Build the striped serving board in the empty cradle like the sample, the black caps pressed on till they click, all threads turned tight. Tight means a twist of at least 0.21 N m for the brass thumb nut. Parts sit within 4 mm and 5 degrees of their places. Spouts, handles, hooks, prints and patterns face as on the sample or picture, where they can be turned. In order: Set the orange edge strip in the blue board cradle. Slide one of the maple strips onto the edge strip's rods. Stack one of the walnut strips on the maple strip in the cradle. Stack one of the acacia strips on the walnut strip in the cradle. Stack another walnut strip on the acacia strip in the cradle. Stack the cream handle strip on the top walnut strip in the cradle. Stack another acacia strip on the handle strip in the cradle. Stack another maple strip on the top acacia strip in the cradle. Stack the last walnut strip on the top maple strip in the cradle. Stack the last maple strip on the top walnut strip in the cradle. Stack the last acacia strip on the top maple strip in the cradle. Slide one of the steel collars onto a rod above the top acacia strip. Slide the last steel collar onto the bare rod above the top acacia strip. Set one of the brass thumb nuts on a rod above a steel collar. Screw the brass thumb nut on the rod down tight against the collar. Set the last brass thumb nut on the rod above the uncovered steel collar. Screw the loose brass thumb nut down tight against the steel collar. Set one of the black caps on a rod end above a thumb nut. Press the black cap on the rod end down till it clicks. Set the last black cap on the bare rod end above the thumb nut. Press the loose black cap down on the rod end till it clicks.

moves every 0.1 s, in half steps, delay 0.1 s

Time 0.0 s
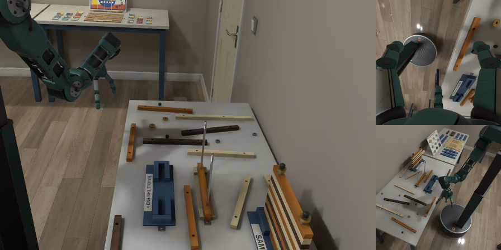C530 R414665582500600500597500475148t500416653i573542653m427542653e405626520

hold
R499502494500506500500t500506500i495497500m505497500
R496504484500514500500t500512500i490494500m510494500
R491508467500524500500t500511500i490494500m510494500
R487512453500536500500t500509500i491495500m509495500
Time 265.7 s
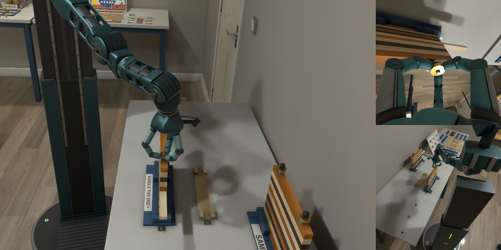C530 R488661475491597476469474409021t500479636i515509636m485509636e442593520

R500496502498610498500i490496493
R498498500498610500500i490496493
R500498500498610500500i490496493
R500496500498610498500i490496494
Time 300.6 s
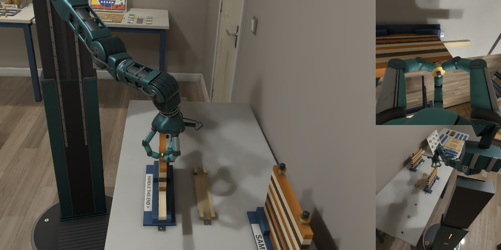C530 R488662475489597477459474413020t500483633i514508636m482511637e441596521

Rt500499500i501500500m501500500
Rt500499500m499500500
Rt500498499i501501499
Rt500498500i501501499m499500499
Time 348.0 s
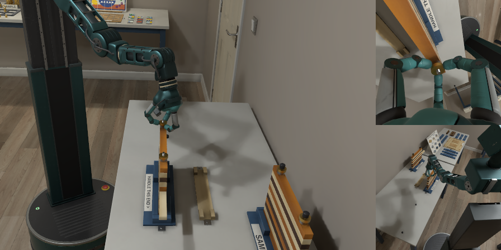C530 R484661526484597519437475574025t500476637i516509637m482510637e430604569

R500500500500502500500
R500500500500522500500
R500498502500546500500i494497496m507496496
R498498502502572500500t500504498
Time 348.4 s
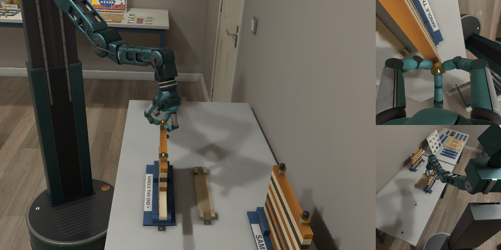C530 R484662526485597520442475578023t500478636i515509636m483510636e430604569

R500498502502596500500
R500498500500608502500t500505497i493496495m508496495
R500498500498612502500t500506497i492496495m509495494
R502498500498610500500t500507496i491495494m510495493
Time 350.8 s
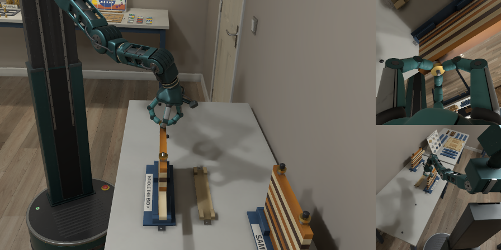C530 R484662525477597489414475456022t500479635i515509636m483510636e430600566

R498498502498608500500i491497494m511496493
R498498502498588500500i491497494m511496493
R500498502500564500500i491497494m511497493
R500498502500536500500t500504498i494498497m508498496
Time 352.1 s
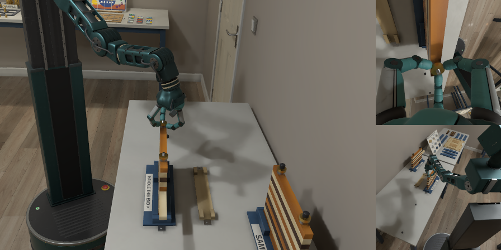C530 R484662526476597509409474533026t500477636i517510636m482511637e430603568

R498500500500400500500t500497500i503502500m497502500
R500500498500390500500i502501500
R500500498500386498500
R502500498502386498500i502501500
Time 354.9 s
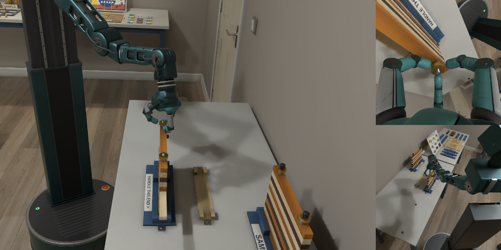C530 R484661526489597523459475588034t500475637i522513636m478513637e431603569

hold
hold
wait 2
R500502500
hold
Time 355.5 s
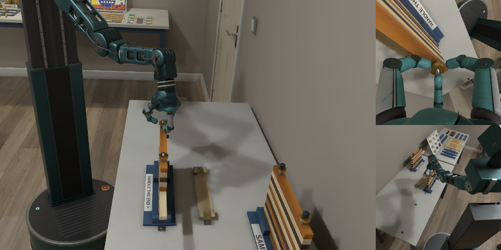C530 R484662527489597523459475588034t500475637i522513636m478513637e430603569

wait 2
Rt500505500i496498500m504497500
hold
Rt500505500i496498500m504497500
R500500502t500498499i496497500m505497500
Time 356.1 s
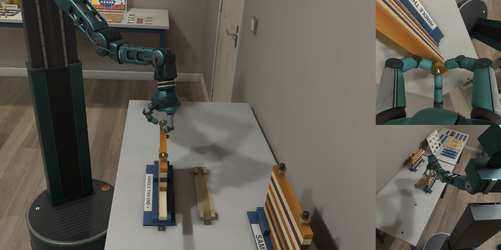C530 R484662526489597523459475588028t500478637i519511637m481511637e430603569

Rt500498499i496497500m500500499
Ri498499500
Rt500507497i493496495m508495495
Rt500513493i487492489m516491489
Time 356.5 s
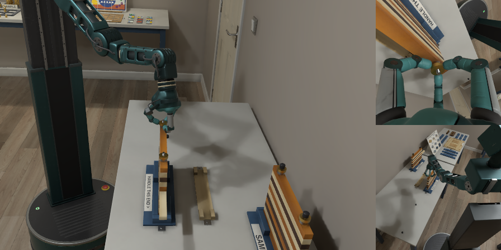C530 R484662527489597523459475588026t500476637i516509637m482511636e431603569

R500500500500518500500m515491491
R500498500500554500500t500512493i485492489m515491489
R500498500500582500500
R500498500500592500500
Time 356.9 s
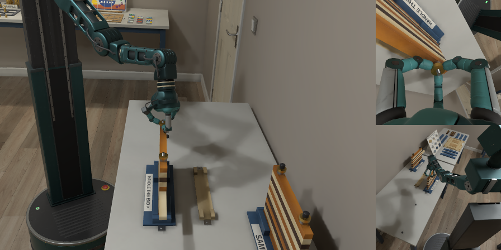C530 R484662527496597525484475596021t500479635i516509636m484509635e431602569

R500498500500594500500
R500498500500594500500
R500498500500592500500
R500498500500594500500
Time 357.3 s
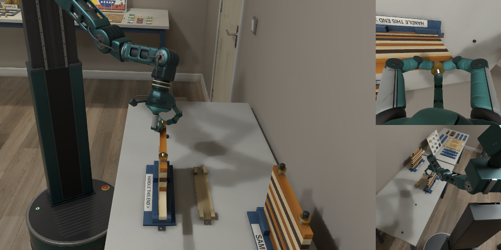C530 R485662527511597523543475587021t500479635i516509636m484509635e433600568

R502498500500594500500
R500498500500592500500t500512493i484491488m516492489
R500498500500588500500t500513492i482490486m518490487
R500498500502578500500t500515490i481489484m520489484
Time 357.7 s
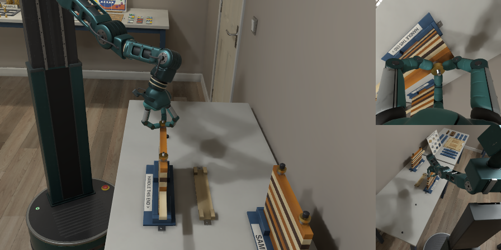C530 R485662526523597509589475538021t500479635i515509636m484509635e435595567

R498498500502568500500t500516490i480489483m521489483
R498496498500564500500m521489483
R500496498500564500500m521489483
R500498498500566500500
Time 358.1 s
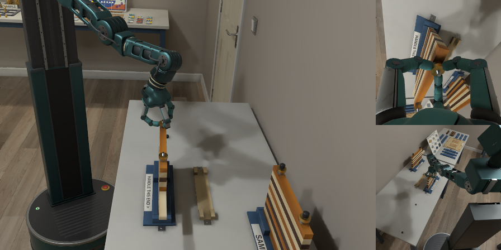C530 R485662526525597496596475486021t500480635i515508635m484509636e436591565

R500498498500566500500
R500498498500566498500t500514491i481490485m522488482
R500498498500566498500
R500498498500564500500
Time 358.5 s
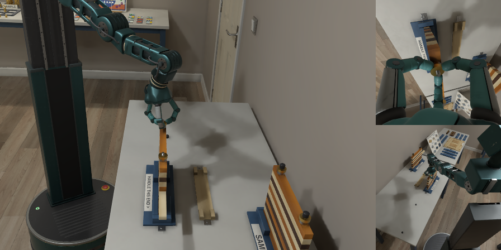C530 R485662526520597485578475442020t500480635i514508635m483510636e436589564

R500498498500564500500
R498498498500566498500i482490485m522489482
R500498498500566498500i482491485m522489481
R500498500500566498500i482491485m523489481
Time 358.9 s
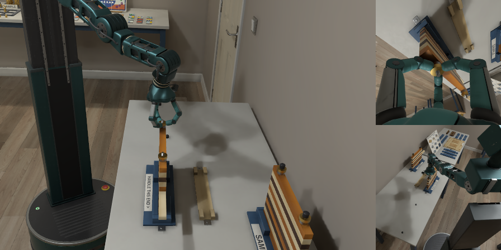C530 R485662525510597477542475413020t500481635i514508635m483510636e435590563

R498498500500558500500i482491485m523488481
R498498500500540500500i482491485m523488481
R500498500500526498500i482491485m523488480
R500498502500522498500i482491485m523488480
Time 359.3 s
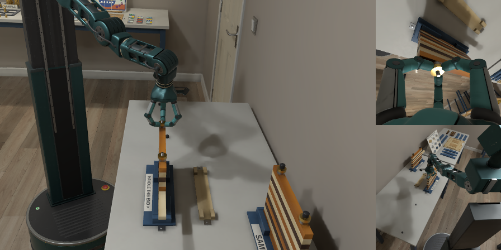C530 R484662525500597475504475403020t500481634i514508635m483510636e434592563

R500498502500522500500i482491485m523489480
R500498502500522500500i481491485m523489480
R500498502498530500500i481492485m523489480
R500498502498548500500t500513492i482492485m523489480
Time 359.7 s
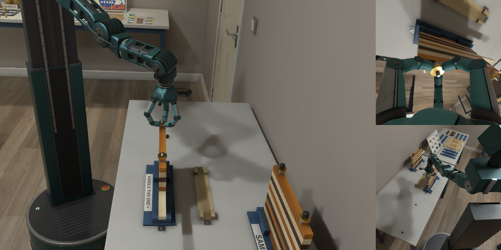C530 R485662525497597476488476404020t500481634i514508635m483510636e434593563

R500498502498550498500i482492486m524488480
R498498502500500500500t500512493i482493486m525488479
Ri482493486m524488479
Ri482493486m525488478
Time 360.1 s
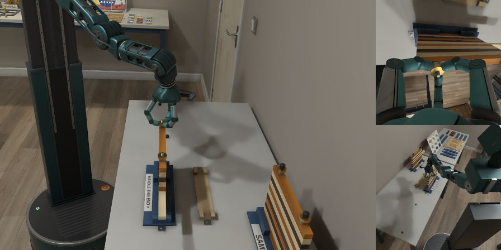C530 R484662525492597477470475408020t500481634i513508635m482510637e433594564

Ri482493486m525488477
Rt500513494i482493487m525488478
Ri482493487m525488478
R498498504498510500500i482493487m525488478
R498498504498526500500i481493486m525488478
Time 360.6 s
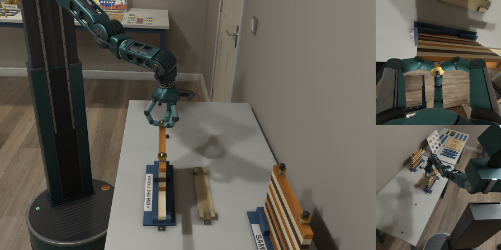C530 R484662525492597477470475408020t500481634i513508635m482510637e433595564

R498498504498544498500i481493486m525488478
R498498504498562500500t500513493i481493486m524488478
R499500506498562500500t500514492i481493485m523489478
R498500504498550500500i480492484m523489478
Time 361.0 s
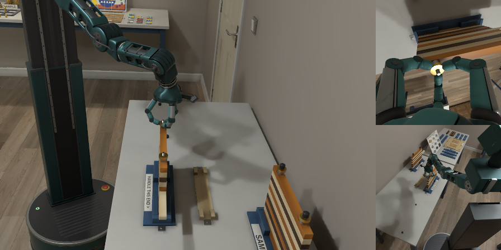C530 R484662525485597481442475423021t500480635i516509636m484509636e432597565

R498500500498532500500i477491482m523489479
R500500500500516500500i477491482m523490479
Ri477491482m523490479
Rt500512493i477491482m523490479
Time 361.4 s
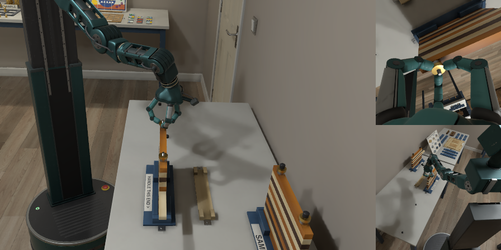C530 R484662525482597483428475435021t500481635i516509636m484509635e431600566

Ri477491482m523490479
R498500500498510500500i477491482m523490479
R498500500498526500500i477491482m523490479
R498500500498544500500i477491482m523490480
R498500502500560500500t500511494i478492483m524490479
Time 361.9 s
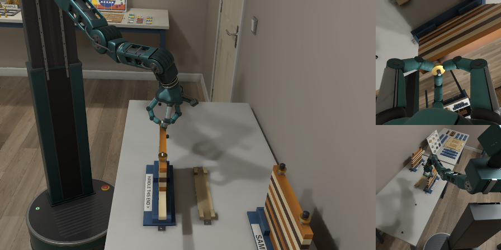C530 R484662525480597484423475441020t500481634i515509636m484509636e431600566

R498500504500568500500i478492483m524490479
R498500502498570500500i479492484m523490479
R500500502498562500500t500515493i480492484m521491480
R500500500498550500500i480492484m521491480
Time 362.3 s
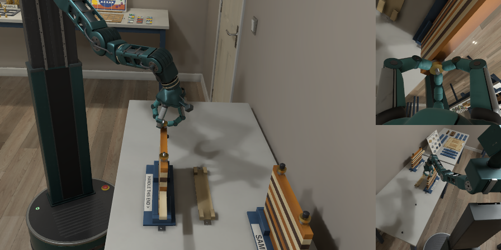C530 R483662526476597495405475482020t500477635i514508635m486508635e430602567

R500502498498532502500i478491483m521491480
R500502496i477491483m521492481
Ri476490481m520492481
Ri475490480m520492482
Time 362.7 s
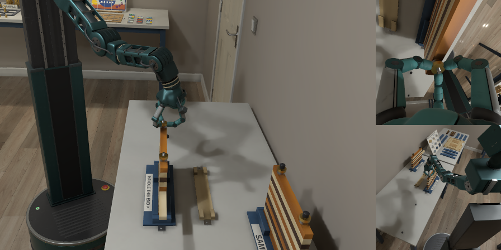C530 R484662527475597501403475504021t500479635i518510637m487507634e429603568

Ri475489481m519493483
R500500498500500500500i476489481m519493483
Ri476489481m519493483
Ri476489481m519493483
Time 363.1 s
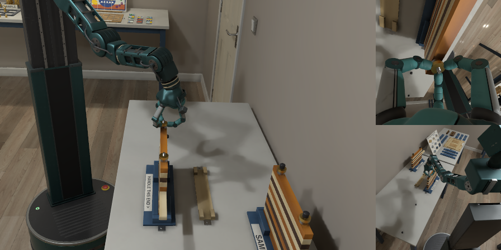C530 R484662527476597501403476503021t500479635i518510637m488507634e429604568

Ri476489480m519494483
Ri476489481m519494484
R500500500500500500500i476489480m519494484
Ri476489480m519494484
Ri476489480m518494484
Ri476489481m518494485
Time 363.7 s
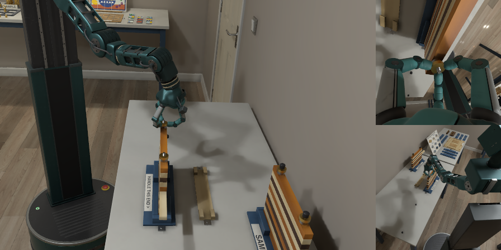C530 R484662527476597501403476503020t500479635i518510636m488507634e429604568

R500500498t500510495i483492488m513496490
R500500496498504502500t500502499i495498498m503499498
R497500494498506504500t500499500i499500500m499500500
R497502494498506502500t500498500i501500500
R500502496t500498500m499501500
